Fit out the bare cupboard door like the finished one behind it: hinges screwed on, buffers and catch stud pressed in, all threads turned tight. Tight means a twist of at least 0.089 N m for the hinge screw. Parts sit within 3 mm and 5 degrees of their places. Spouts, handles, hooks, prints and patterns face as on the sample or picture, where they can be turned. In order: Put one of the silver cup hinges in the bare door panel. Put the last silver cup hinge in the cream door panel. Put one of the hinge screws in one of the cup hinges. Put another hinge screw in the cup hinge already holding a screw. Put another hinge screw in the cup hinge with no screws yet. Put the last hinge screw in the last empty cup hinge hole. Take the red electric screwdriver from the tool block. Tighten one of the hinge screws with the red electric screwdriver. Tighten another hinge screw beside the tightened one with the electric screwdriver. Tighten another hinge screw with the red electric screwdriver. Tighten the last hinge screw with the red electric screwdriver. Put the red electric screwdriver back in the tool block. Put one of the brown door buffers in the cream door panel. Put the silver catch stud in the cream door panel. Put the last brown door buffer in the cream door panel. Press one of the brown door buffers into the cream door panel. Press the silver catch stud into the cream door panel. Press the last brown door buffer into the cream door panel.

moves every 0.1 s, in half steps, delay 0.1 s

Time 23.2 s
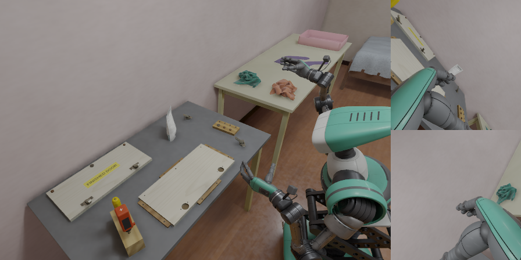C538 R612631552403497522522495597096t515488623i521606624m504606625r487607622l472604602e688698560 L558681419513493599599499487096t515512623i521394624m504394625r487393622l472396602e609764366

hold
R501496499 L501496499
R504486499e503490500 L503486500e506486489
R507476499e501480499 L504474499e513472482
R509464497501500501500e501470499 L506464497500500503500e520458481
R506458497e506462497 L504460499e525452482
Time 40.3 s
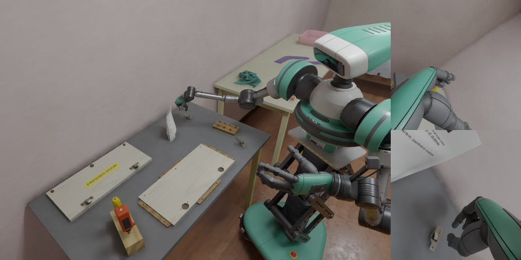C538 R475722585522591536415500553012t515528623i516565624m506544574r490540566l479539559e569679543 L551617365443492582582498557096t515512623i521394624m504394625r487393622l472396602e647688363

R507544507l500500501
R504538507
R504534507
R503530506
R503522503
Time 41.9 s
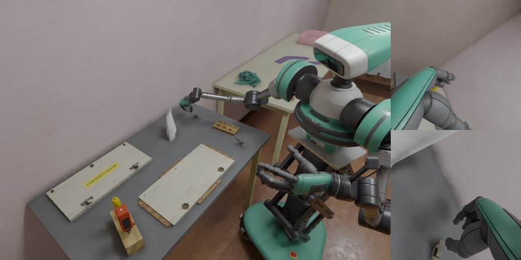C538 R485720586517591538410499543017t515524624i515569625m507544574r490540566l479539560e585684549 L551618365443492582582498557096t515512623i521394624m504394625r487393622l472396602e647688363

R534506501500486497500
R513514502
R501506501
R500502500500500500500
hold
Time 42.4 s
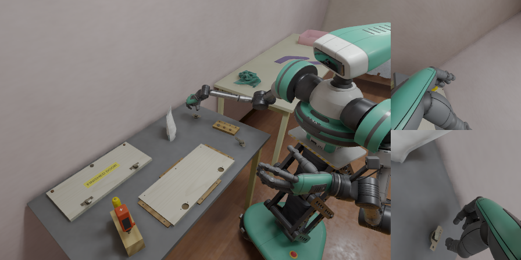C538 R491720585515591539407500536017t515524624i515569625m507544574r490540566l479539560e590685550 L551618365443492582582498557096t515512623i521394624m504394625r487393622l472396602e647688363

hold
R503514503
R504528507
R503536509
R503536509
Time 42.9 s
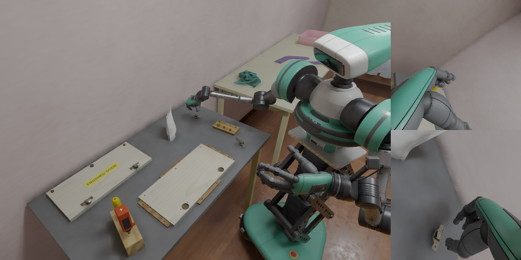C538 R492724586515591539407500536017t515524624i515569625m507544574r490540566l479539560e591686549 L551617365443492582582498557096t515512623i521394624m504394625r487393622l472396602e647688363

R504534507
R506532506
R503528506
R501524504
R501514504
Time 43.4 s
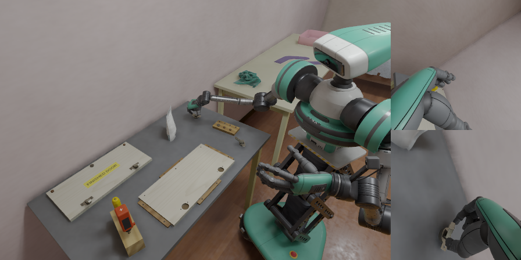C538 R493732588515591539407500536017t515524624i515569625m507544574r490540566l479539560e592687548 L551617365443492582582498557096t515512623i521394624m504394625r487393622l472396602e647688363

hold
hold
hold
Rt500507500i500496500
hold
hold
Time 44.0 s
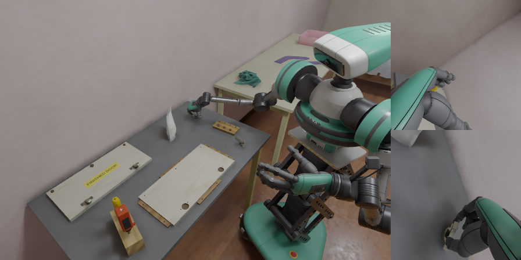C538 R493733588515591539407500535011t515529625i515566625m507543574r490540566l479539560e592687548 L551617365443492582582498557096t515512623i521394624m504394625r487393622l472396602e647688363

Rt500505500i500496500
Rt500504500i500496500
Rt500504500i500496500
Rt500505500i500496500
Rt500502499i500499499
Rt501506498i501495498m500500499r500500499l500500499
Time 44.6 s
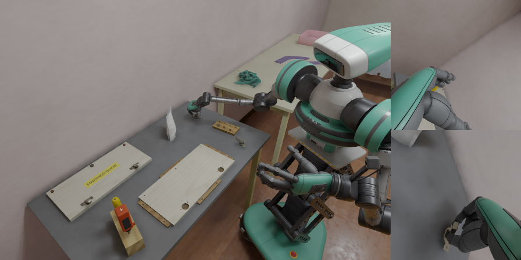C538 R493733588515591539407500535004t515534625i515562626m507543574r490540566l479539560e592687548 L551617365443492582582498557096t515512623i521394624m504394625r487393622l472396602e647688363

Rt501510497i502490497m500500497r500500497l501500497
Rt501511496i502489497
Rm500500497r500500497l501501497
Rm500500497r500500497l501500497
Rm500500497
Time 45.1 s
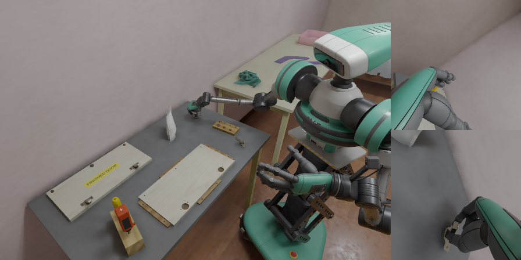C538 R493733588515591539407500535002t515535624i516561625m507544571r490540563l479539556e592687548 L551617365443492582582498557096t515512623i521394624m504394625r487393622l472396602e647688363

Rm500500497r500500497l500500498
R500492500
R500476500m500500497r500500497l500500498
R503460492500496500500
R508452479500490500500t501510497m500500497r499501498l500501498
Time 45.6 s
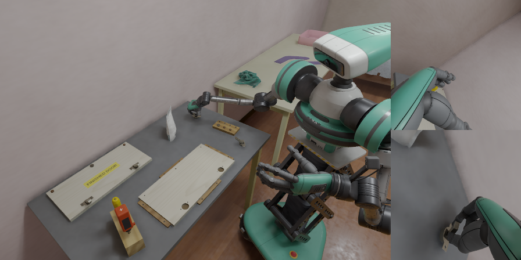C538 R493731588515591539406500535002t515535624i516561625m507544566r491540559l479539553e592687549 L551617365443492582582498557096t515512623i521394624m504394625r487393622l472396602e647688363

R515456455500482500500
R525466424500474500500e546504508
R532478403501472501500m500501498r500501499l500501499
R535486395503472500500
R535490392501472499500
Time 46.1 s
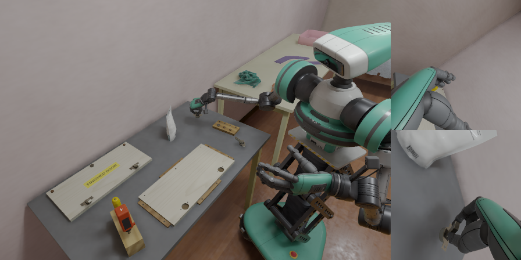C538 R498722571506590542401499516002t515535624i516561625m507544563r490541557l478541551e604688550 L551617365443492582582498557096t515512623i521394624m504394625r487393622l472396602e647688363

R535492392501472499500r500501499l500501500
R534492393500470500500
R535494392500470500500
R535496392499472499500
R535496392500472500500e521498499
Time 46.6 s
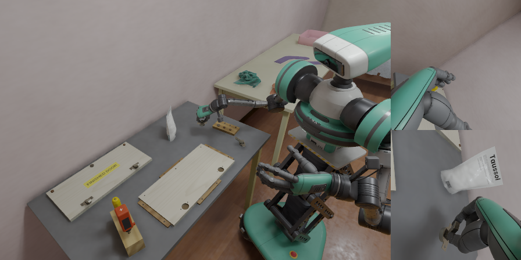C538 R507720544495590544400499490003t515535624i516561625m507545562r490542556l478542551e614690548 L551617365443492582582498557096t515512623i521394624m504394625r487393622l472396602e647688363

R534496393500472500500
R534498393500472500500
R534498393500472500500
R534498393501472499500
R535500395501472499500
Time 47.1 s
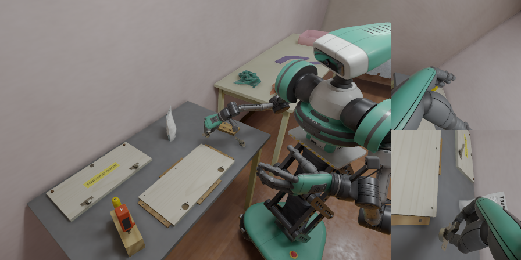C538 R515719516484589542406499466003t515535624i516561625m507545562r490542556l478542551e617690547 L551617365443492582582498557096t515512623i521394624m504394625r487393622l472396602e647688363

R534500393500472500500
R534502393500472500500
R534502393500470500500
R535504395500470500500
R535504395500472500500
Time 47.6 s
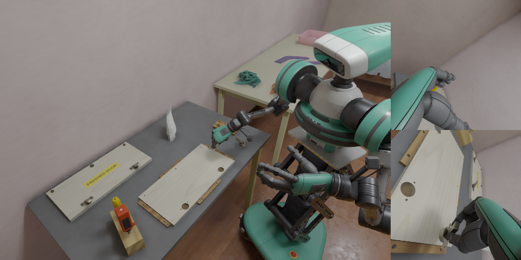C538 R524719488473589537418500443003t515535624i516561625m507545562r490542556l478542551e613693542 L551617365443492582582498557096t515512623i521394624m504394625r487393622l472396602e647688363

R534508399500472500500
R532514403500472500500
R526520423499474499500
R515528452499482499500
R508526479500488500500
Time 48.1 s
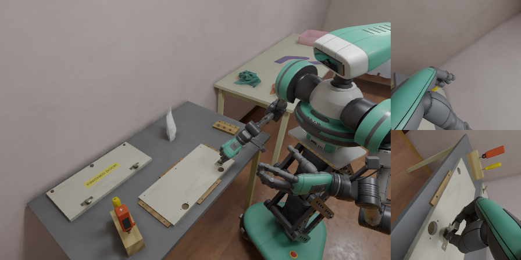C538 R532723464465589531434500425003t515535624i516561625m507545562r490542556l478542551e609697536 L551618365443492582582498557096t515512623i521394624m504394625r487393622l472396602e647688363

hold
hold
R500500500
hold
R501502501499500501500
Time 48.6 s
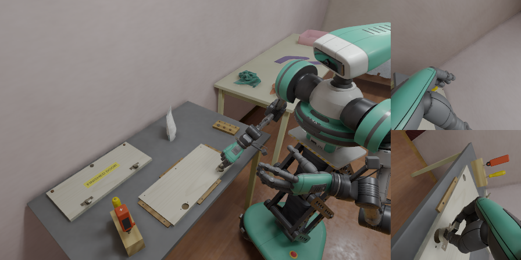C538 R532726462464589530437500423003t515535624i516561625m507545562r490542556l478542551e609697537 L551617365443492582582498557096t515512623i521394624m504394625r487393622l472396602e647688363

R503504503498500504500
R506508503501500507500
R506510503501502507500
R504508502500502506500
Rt502510498i501489497r500501500
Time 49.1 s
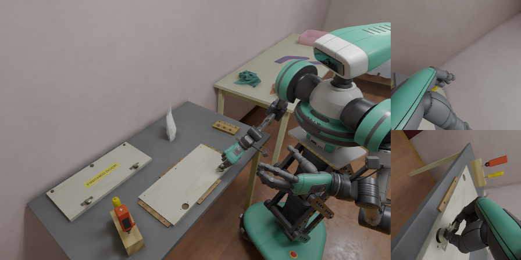C538 R533728463461587530436497423003t515535624i516561625m507545562r490542556l478542551e612696538 L551617365443492582582498557096t515512623i521394624m504394625r487393622l472396602e647688363

hold
hold
hold
R500500503
R498500504
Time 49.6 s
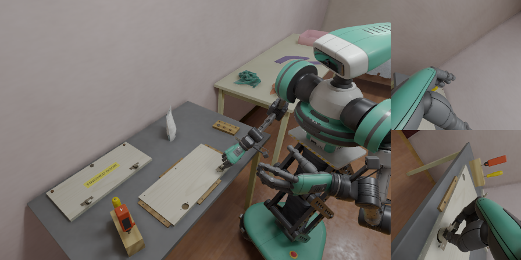C538 R533728463460587530436497423003t516535625i515561625m507545562r490543556l478542551e613696538 L551617365443492582582498557096t515512623i521394624m504394625r487393622l472396602e647688363

hold
hold
hold
R501498501
hold
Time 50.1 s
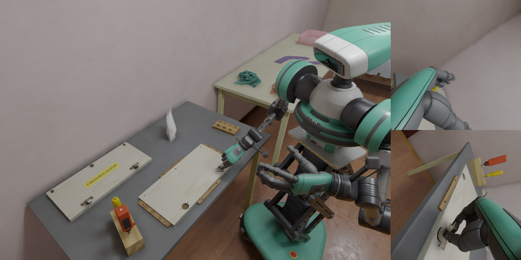C538 R533728463460587530436497423003t516535625i515561625m507545562r490543556l478542551e613696538 L551617365443492582582498557096t515512623i521394624m504394625r487393622l472396602e647688363

R501502501
R500504500
R500506500t500510496
R500506500
hold
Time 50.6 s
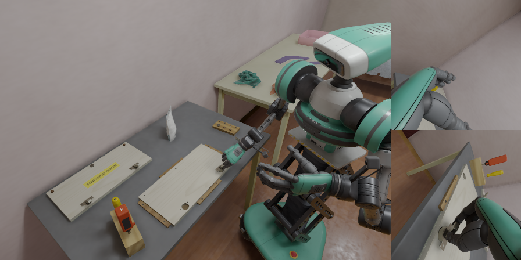C538 R533729463460587530436497423003t516535624i515561625m507545562r490543556l478542551e613696539 L551617365443492582582498557096t515512623i521394624m504394625r487393622l472396602e647688363

hold
hold
R501504499504498502500
R501510499507496499500
R500512497509496497500
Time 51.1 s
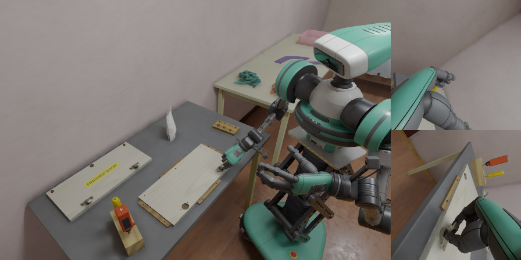C538 R533730463460586531437498422003t516535624i515561625m507545562r490543556l478542551e612696538 L551617365443492582582498557096t515512623i521394624m504394625r487393622l472396602e647688363

R500510497507496499500
R501506499
R501502499503498500500
hold
hold
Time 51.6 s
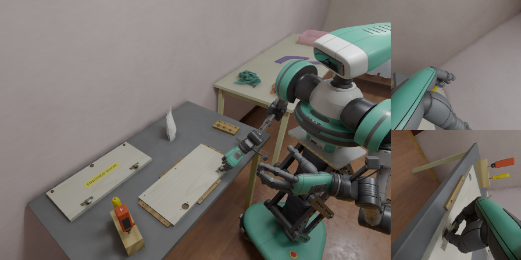C538 R533732463459585533439502421003t516535624i515561625m507545562r490543556l478542551e611696538 L551617365443492582582498557096t515512623i521394624m504394625r487393622l472396602e647688363

Rt499507498i501492497
Rt500503499i501497499
Rt500499500i500501500
Ri500502500
Rt500498500i499502500
Rt500498500i499502500
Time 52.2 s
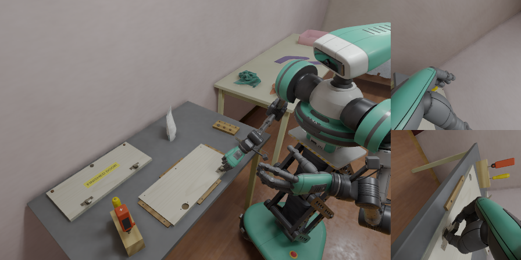C538 R533732463459585534439502421006t516533624i515563625m507545562r490543556l478542551e611696538 L551617365443492582582498557096t515512623i521394624m504394625r487393622l472396602e647688363

Rt500494500i500504500m500500502r500499501l500499501
Ri500503500r500500503l500500503
Rm500500505r500498506l500499504
Ri500501500m500500506r500499503l501497504
Rr500497504l501498505
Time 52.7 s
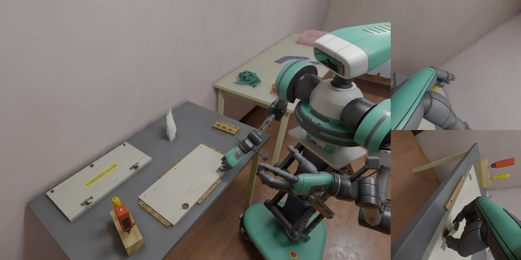C538 R533732463459585534439502421013t516527624i515567625m507544567r490541561l478540555e611696538 L551617365443492582582498557096t515512623i521394624m504394625r487393622l472396602e647688363

Rm499501504r500498503
Rm499498504
Rm500499504r500500502l500500502
Rm500499503
R501498501r500501502
R504486499
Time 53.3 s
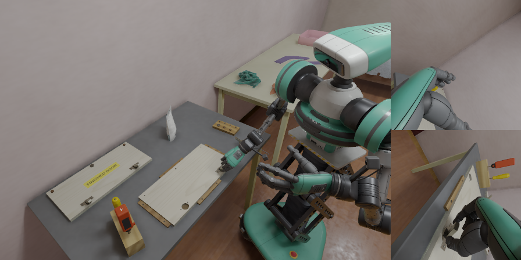C538 R533732463459585533439502421013t516527624i515568625m506543573r490540565l478539560e611696538 L551617365443492582582498557096t515512623i521394624m504394625r487393622l472396602e647688363

R506472494
R507460490
R507454493
R503442497
R497434503
